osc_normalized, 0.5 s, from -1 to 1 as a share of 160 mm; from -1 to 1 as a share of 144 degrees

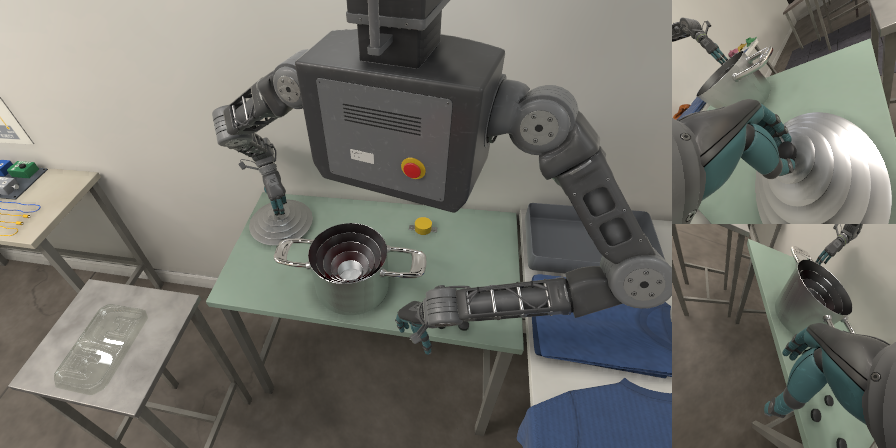R -142 -95 151, -7 -15 -99, 46 87 -17, 79, tips 15 0 124, 21 93 125, 4 94 126, -12 94 122. L 181 567 81, -1 -1 -100, 63 78 -1, 25, tips 14 -26 124, 24 -66 125, 5 -67 125, -10 -43 56. Base. Camera -692 -291 1171, 58 40 -71, 47 -87 -11

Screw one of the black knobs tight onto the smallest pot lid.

[0.000, 0.000, 0.000, 0.000, 0.000, 0.000, -0.64, 0.000, 0.000, 0.000, 0.000, 0.000, 0.000, 0.000, 0.000, 0.000, 0.000, 0.000, 0.000, -0.006, -0.008, 0.011, 0.003, 0.006, 0.352, 0.01, 0.006, 0.071, 0.002, 0.000, -0.070, 0.002, 0.006, -0.069, 0.001, 0.000, 0.010, 0.051, 0.000, 0.000, 0.000]
